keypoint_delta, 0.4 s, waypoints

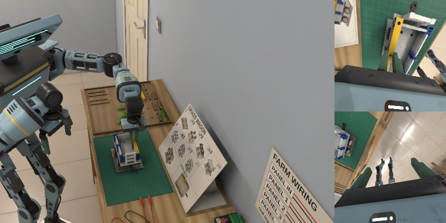R -371 890 999, 0 100 0, -42 0 -91, 110. L -108 1101 1265, 0 100 0, -96 0 -29, 13. Base. Camera 1220, 3 59 81, 100 -5 0

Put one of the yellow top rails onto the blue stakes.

R500500500 L499502499491500498512499505
